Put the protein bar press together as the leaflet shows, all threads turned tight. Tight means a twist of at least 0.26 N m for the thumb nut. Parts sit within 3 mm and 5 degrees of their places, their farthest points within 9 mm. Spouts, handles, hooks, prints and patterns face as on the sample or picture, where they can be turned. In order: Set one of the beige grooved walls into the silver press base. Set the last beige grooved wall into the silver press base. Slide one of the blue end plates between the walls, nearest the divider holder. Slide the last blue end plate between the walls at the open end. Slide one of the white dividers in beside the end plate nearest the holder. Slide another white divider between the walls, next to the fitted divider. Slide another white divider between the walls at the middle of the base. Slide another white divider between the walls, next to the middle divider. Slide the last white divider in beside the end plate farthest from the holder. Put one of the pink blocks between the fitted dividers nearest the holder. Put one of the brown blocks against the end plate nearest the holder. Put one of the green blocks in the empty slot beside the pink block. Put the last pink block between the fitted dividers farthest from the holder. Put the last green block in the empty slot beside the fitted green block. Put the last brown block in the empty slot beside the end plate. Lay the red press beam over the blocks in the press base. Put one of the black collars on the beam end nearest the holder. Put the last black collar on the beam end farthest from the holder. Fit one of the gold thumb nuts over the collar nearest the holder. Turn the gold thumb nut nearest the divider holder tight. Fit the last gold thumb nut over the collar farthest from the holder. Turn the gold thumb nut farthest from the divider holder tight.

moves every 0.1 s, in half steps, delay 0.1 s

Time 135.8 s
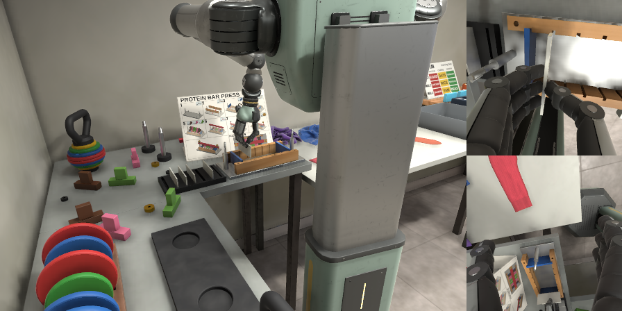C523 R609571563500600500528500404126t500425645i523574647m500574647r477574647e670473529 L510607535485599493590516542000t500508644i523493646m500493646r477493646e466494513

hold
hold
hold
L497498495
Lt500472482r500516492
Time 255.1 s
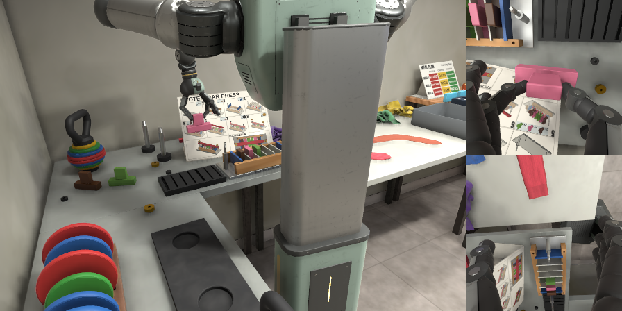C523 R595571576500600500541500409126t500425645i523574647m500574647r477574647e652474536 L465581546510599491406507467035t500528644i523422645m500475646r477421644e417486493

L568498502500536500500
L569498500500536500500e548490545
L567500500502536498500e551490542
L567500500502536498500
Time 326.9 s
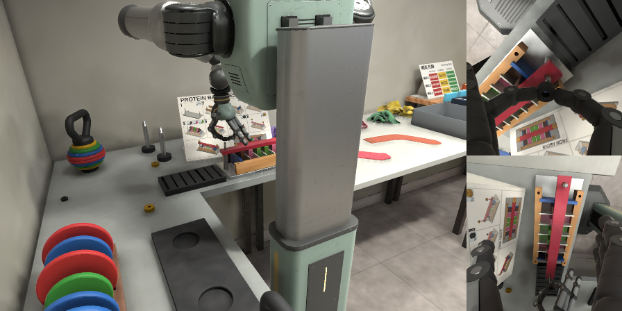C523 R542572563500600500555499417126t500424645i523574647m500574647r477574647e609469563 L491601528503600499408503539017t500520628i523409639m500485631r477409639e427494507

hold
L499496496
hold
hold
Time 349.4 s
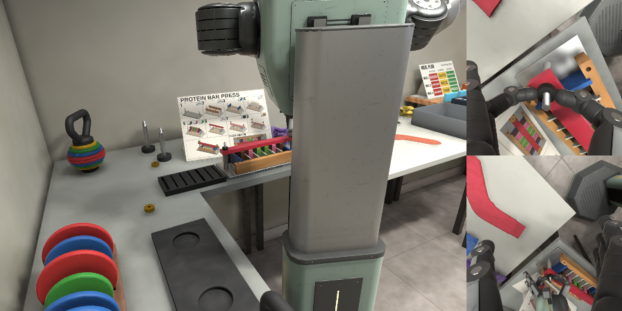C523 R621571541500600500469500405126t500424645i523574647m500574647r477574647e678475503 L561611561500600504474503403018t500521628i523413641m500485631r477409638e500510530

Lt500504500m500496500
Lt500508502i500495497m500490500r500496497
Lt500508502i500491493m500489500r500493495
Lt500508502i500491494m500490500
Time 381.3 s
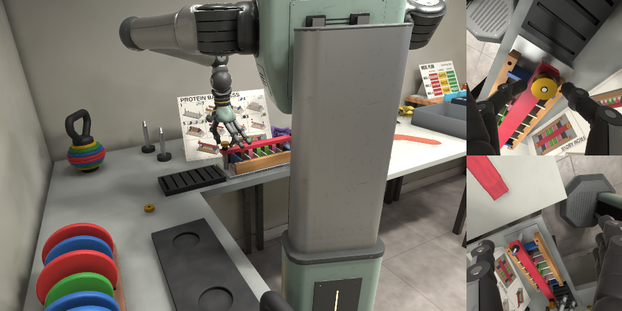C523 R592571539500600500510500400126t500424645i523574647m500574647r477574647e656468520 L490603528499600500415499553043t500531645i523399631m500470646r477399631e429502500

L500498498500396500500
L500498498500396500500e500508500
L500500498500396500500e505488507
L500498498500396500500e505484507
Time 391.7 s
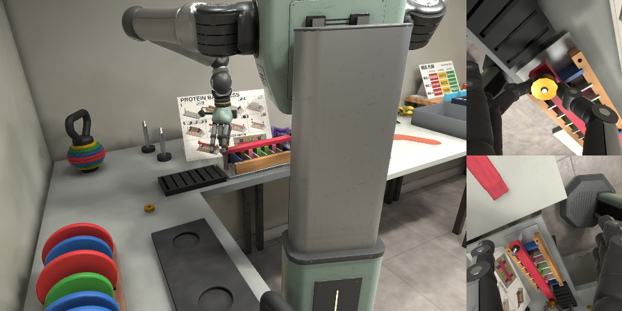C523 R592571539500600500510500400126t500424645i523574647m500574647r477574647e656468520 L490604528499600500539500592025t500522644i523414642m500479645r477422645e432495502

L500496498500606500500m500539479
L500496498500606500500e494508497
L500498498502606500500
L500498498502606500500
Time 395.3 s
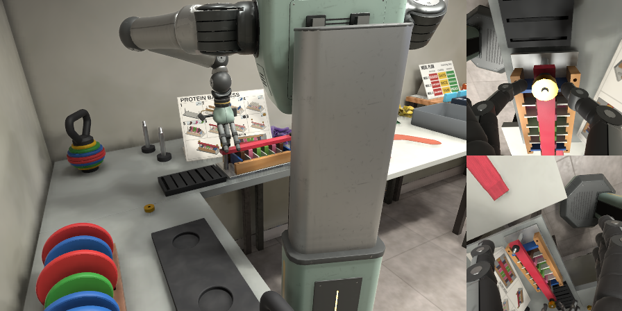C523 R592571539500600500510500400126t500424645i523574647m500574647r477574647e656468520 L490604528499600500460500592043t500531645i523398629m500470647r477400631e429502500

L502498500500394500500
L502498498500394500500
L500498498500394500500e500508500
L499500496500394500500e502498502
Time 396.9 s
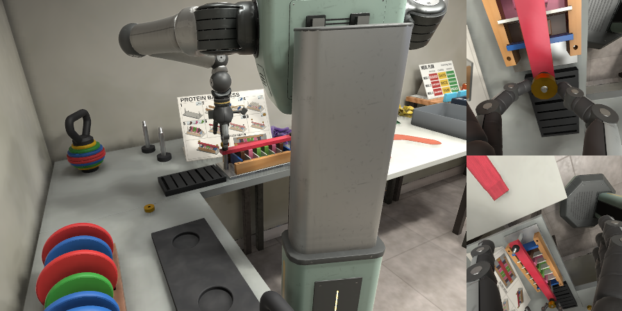C523 R592571539500600500510500400126t500424645i523574647m500574647r477574647e656468520 L489604528499600500519500402029t500525645i523398629m500478647r477398629e428507499

L501498496500572500500t500473487i500506505m500539478r500506505
L501498496502596500500t500474488i500506505m500536480r500506505e503486505
L502498498502606500500t500475489i500506505m500536481r500506505
L502496498500608500500t500477490i500506505m500535482r500506505
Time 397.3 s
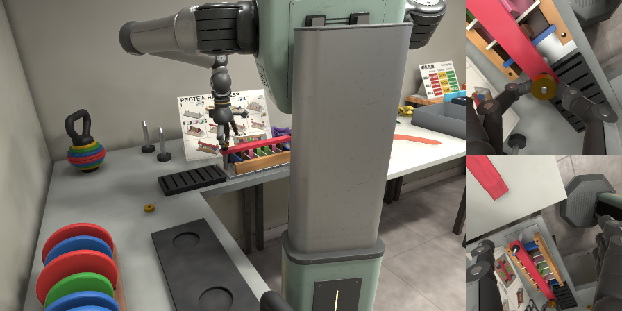C523 R592571539501600500510500400126t500424645i523574647m500574647r477574647e656468520 L489604528499600500463500407025t500522644i523404634m500479646r477403634e428505499

L502496498500606500500t500477491i500507505m500535483r500507504
L502498498500608500500i500507504m500534483r500507504
L503496496500608500500t500478491i500506504r500507504e503486505
L501496496500606500500i500506504r500507504
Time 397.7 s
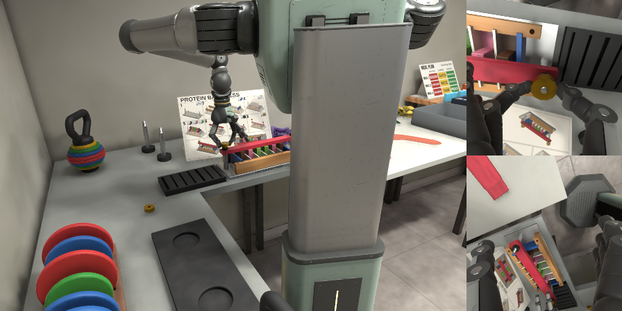C523 R591571539501600500510500400126t500424645i523574647m500574647r477574647e656467520 L490604528500600500407500462025t500522644i523412640m500479646r477412639e429504500

L501498496500606502500i500506503m500533484r500507504
L501498496502606502500i500503501r500507503e509488509
L501498496502606500500i500501500r500506503
L501498496500606500500i500503501
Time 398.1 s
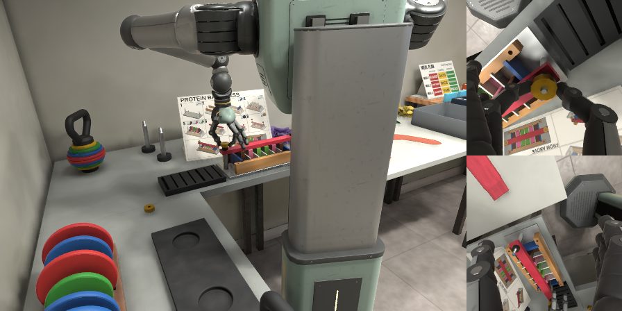C523 R592571539500600500510500400126t500424645i523574647m500574647r477574647e656468520 L490604528499600500408499540025t500522644i523418643m500479646r477420644e430501501

L501498496500606500500i500505502
L501498496500608500500e507484507
L501498496500608500500
L501496496500606502500
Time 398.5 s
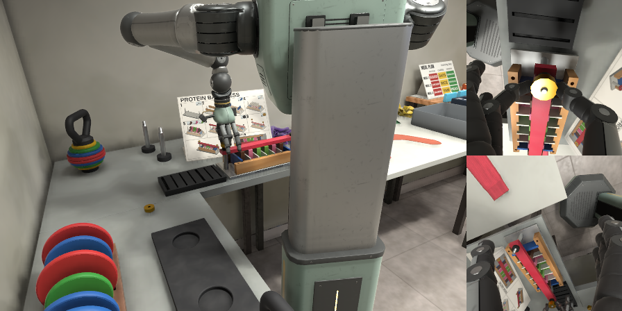C523 R592571539500600500510500400126t500424645i523574647m500574647r477574647e656468520 L490604528500600500465500594025t500522644i523421645m500479646r477422645e430499501

L501498496502606500500
L499498496502608500500
L499496496500606500500e505486505
L500498498500606500500
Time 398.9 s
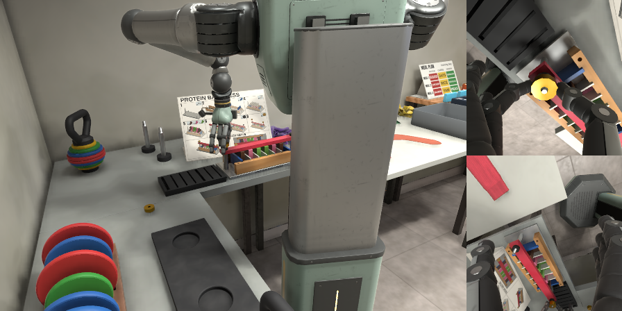C523 R592571539500600500510500400126t500424645i523574647m500574647r477574647e656468520 L490604528499600500543500590025t500522644i523422645m500480646r477423645e431497502

L500498498502608500500
L500498498502606500500e509484507
L500498498500606500500
L500498498500608500500t500479492m500532485e502496502
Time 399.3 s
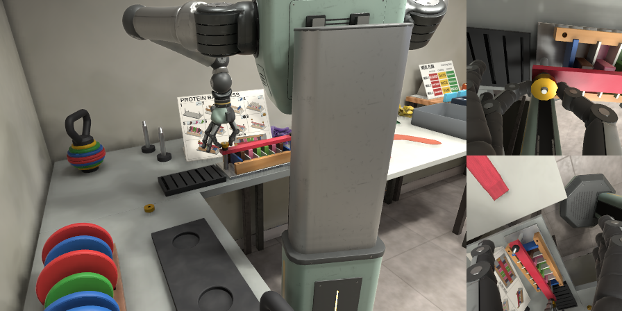C523 R592571538500600500510500400126t500424645i523574647m500574647r477574647e656468520 L490605528499600500595501532025t500522644i523422645m500479646r477423645e432494503

L500498498500606500500e494508497
L500498498500606500500
L500498498500606500500
L500498498502602500500
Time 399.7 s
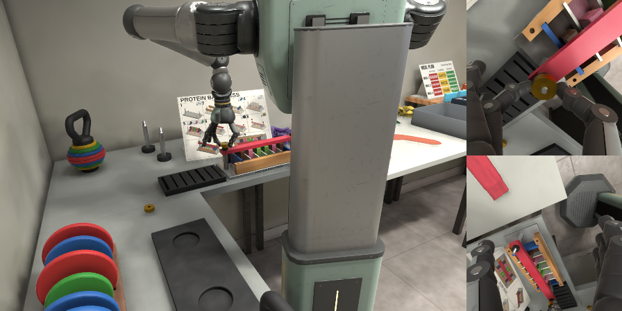C523 R591571539501600500510500400126t500424645i523574647m500574647r477574647e656467520 L489605528499600500589501455025t500522644i523422645m500479646r477423645e432494503

L502498498500584500500
L502498498500562500500
L502498498500534498500
hold
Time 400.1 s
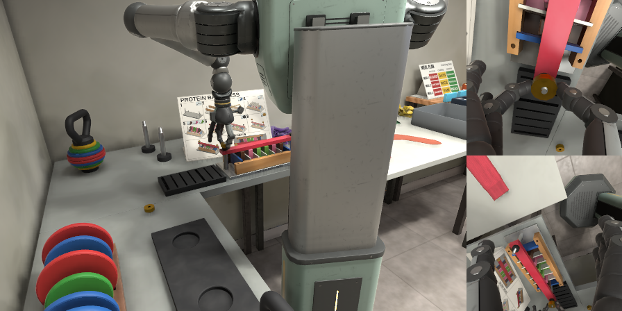C523 R592571539500600500510500400126t500424645i523574647m500574647r477574647e656467520 L489605528499600500552501414025t500522644i523422645m500479646r477423645e433493504

L502498498500502500500
hold
Lt500484494m500524490
Lt500494499m500509498
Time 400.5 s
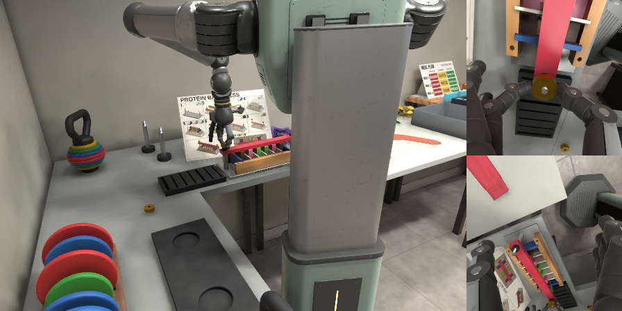C523 R591571539500600500510500400126t500424645i523574647m500574647r477574647e656467520 L489605528499600500550500413025t500522644i523422645m500479646r477423645e433493503

Lt500501500m500500501
L500498498500498500500m500499500
L500498498500494500500
L500498498500476500500t500501499m500500499e504498503
L500498498500454500500t500503499m500498499
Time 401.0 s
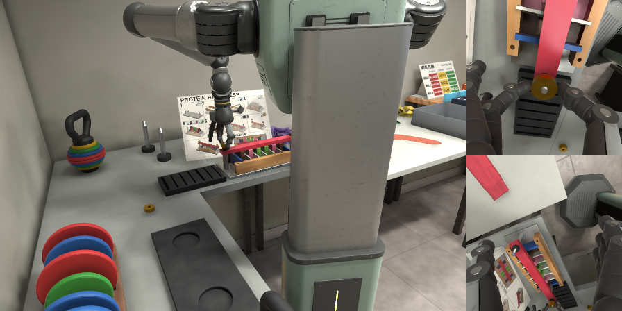C523 R592571539500600500510500400126t500424645i523574647m500574647r477574647e656467520 L489604528499600500553500415030t500525645i523422645m500477647r477423645e433493503

L500498498500426500500t500507500i500492496m500493500r500492496
L501500496500404500500i500486492m500494500r500484491
L501500496500394500500t500504501i500486492r500483490e498510500
L498498498500390500500i500487492r500485490
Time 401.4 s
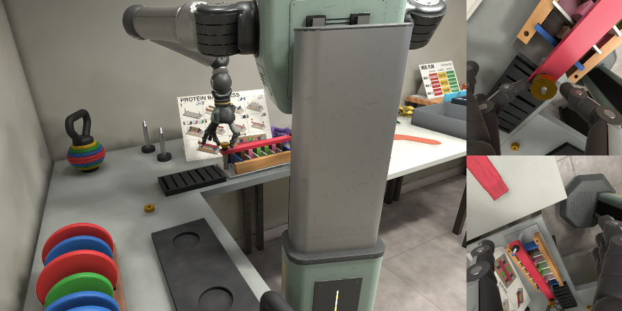C523 R592571539500600500510500400126t500424645i523574647m500574647r477574647e656468520 L490605528499600500591501459040t500530644i523413640m500472646r477412640e432494503

L500498498500388500500i500490493r500490492
L500500498500390500500i500491493r500493494
L500498500500392500500
L500498498500390500500r500497498e500506500
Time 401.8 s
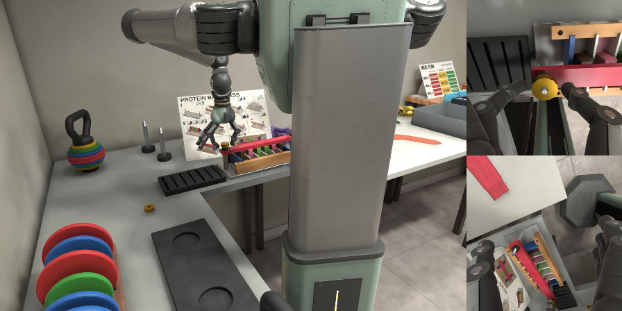C523 R592571539500600500510500400126t500424645i523574647m500574647r477574647e656467520 L489605528499600500592501540042t500531645i523400631m500471646r477400631e431497502

L500498498500390500500
L503498496500390500500i500499499
L501500496500390500500
Re496502501 L500498498500390500500e500510500
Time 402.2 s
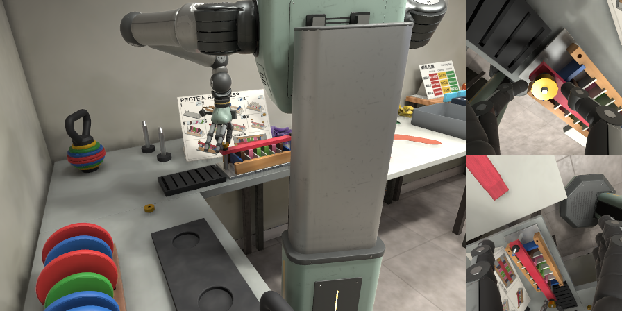C523 R592571539500600500510500400126t500424645i523574647m500574647r477574647e656467520 L490604528499600500533500594042t500531645i523398629m500471646r477397629e430499501

L500498498500390500500
L500498498500392500500
L500500498500390500500e502508502
L500500498500390500500
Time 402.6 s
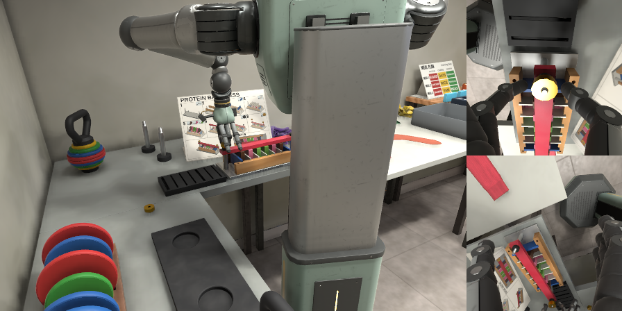C523 R592571539500600500510500400126t500424645i523574647m500574647r477574647e656467520 L489604528499600500453499588042t500531645i523398629m500471646r477397629e429502500

L502498498500392500500
L500498498500390500500t500498500m500501500
L500498498500390500500t500495500m500505500e500510500
L500498498500394500500t500491500m500508500
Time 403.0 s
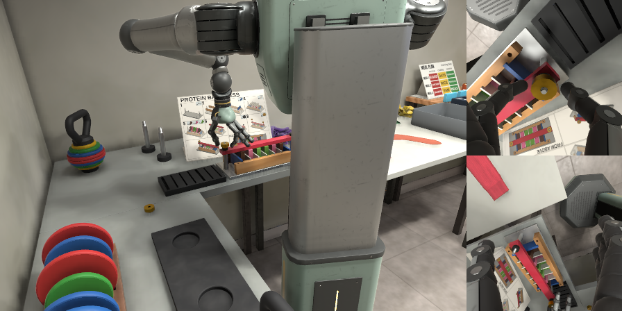C523 R592571539500600500510500400126t500424645i523574647m500574647r477574647e656467520 L490604528499600500403499526041t500530645i523397629m500471646r477397629e429504500

L500498498500414500500t500495500m500504500
L500498498500442498500t500495500m500504500
L500498498500488500500t500495498i500501501m500508498e502498502
L501500496500534500500t500482493i500505504m500527489r500503502
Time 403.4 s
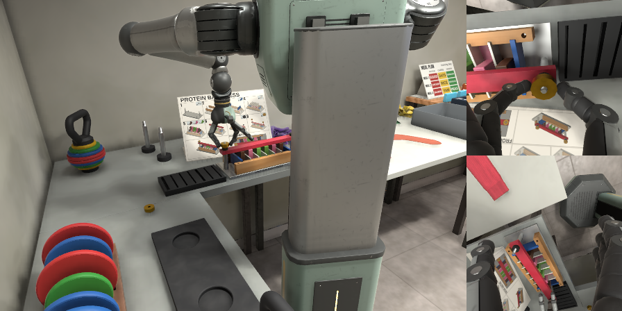C523 R592571539500600500510500400126t500424645i523574647m500574647r477574647e656468520 L489604528499600500404500473031t500525645i523397629m500476647r477397629e428506499

L503500496500574500500t500472487i500506505m500542477r500506505
L500498498500596500500t500470485i500506505m500544474r500506505e503486505
L500498498500606500500t500470486i500506505m500542476r500506505
L500498498500608500500t500471487i500506505m500541477r500506505
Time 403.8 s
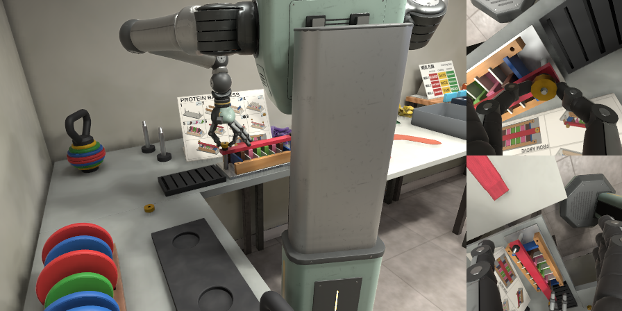C523 R592571539500600500510500400126t500424645i523574647m500574647r477574647e656467520 L490605528499600500404500529025t500522644i523403634m500479645r477403634e429504500

L500496498500608500500t500472487i500507505m500540478r500507505
L502498498502608500500t500473488i500507504m500539479r500507505e507488509
L502498498502608500500t500474489i500505503m500538480r500504503
L501498496500608500500t500475489i500506503m500537481r500503502
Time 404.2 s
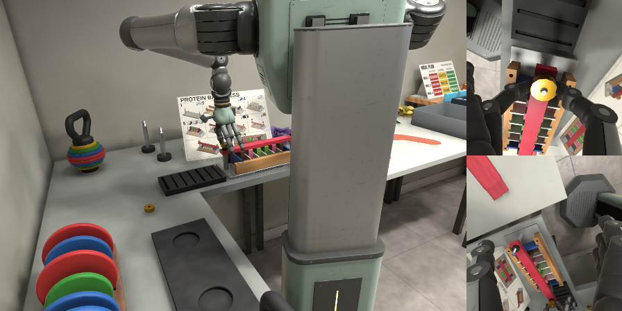C523 R591571539501600500510500400126t500424645i523574647m500574647r477574647e656467520 L490605528500600500454500589024t500522644i523412640m500479645r477410640e429502500

L501498496500612500500i500507504r500501500
L501498496502608500500e509488507
L501498496502588500500t500475489i500505502m500537481r500501501
L507498495500566500500t500476490m500535482r500505503
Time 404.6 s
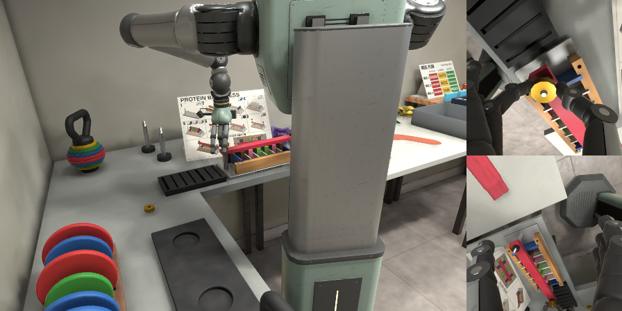C523 R591571539501600500510500400126t500424645i523574647m500574647r477574647e656468520 L488605528499600500529500596024t500522644i523418644m500480646r477413641e430500501

L511498492500536500500t500477491i500502501m500532484r500504502
L514498490500516500500t500478491i500502501m500530485r500499499
Lt500479492m500530486
Lm500529487
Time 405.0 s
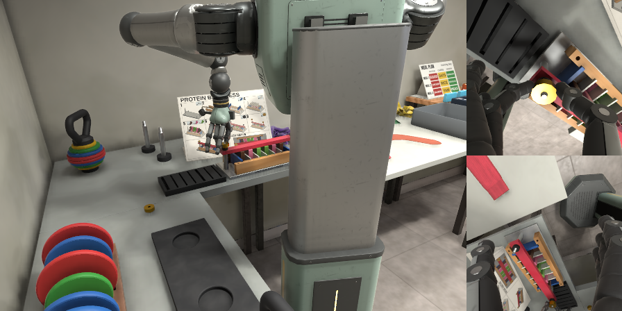C523 R591571539501600500510500400126t500424645i523574647m500574647r477574647e656468520 L488605529499600501549500587024t500522644i523422645m500480646r477418644e430499501

L509498491498506498500t500479492
L509498493498530498500
L509498493500552500500
L507498493500542500500t500480492m500528487
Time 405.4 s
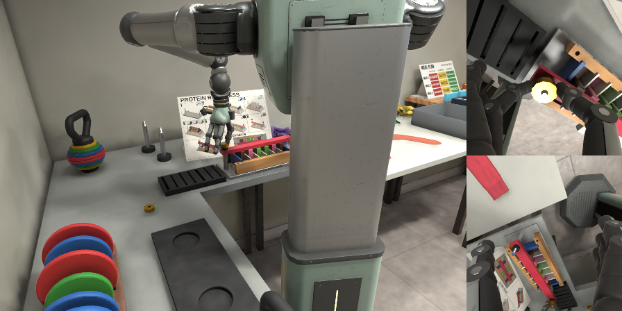C523 R591571539501600500510500400126t500424645i523574647m500574647r477574647e656467520 L489605528499600500561500579025t500523644i523422645m500480646r477416643e430499501

hold
Lm500528487
hold
L505500495500508500500
L505500495500534500500
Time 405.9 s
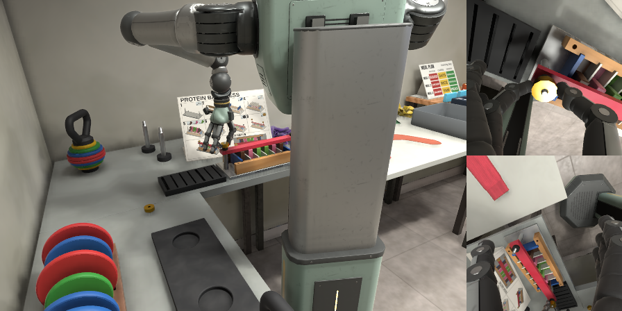C523 R591571539501600500510500400126t500424645i523574647m500574647r477574647e656468520 L489605528499600500570501571026t500523644i523422645m500479646r477416643e430498501

L505498495500558500500m500529486e503490505
L505500491500544500500
hold
L508498485
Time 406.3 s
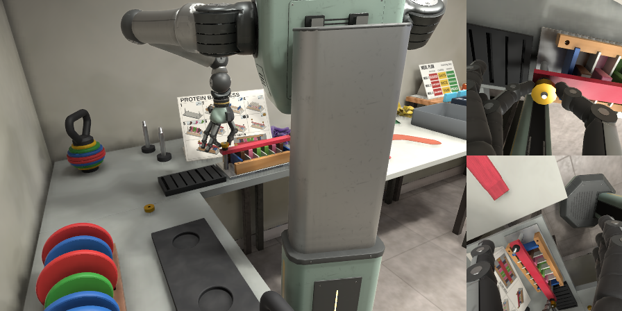C523 R591571539501600500510500400126t500424645i523574647m500574647r477574647e656467520 L489605530499600501587501549023t500522644i523422645m500481645r477416643e431497502

L508498485498502498500
hold
hold
Lt500483493m500524490
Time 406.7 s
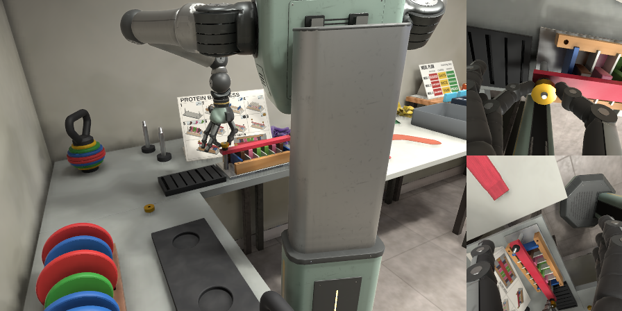C523 R591571539501600500510500400126t500424645i523574647m500574647r477574647e656467520 L489605530499600501588500548023t500522644i523422645m500481645r477416643e430497502

Lt500489498m500512496
Lt500512506i500502501m500495504r500489493
Lt500538506i500503501m500464506r500483488
Lt500547501i500503501m500455503r500486490
Lt500542496m500462499
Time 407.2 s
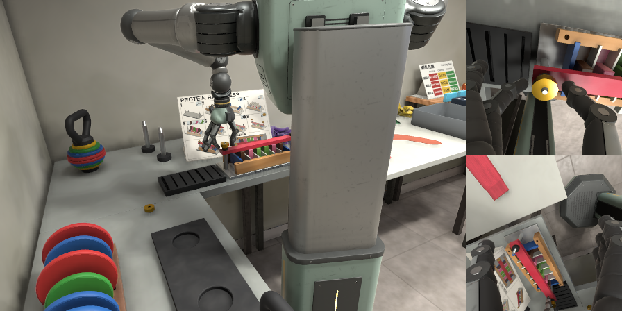C523 R592571538500600500510500400126t500424645i523574647m500574647r477574647e656467520 L489605528499600500588500548062t500541651i523424646m500462652r477406637e431497502

Lt500526494m500476495
Lm500486496r500496496
hold
Lt500502498i500502500m500498498r500497497
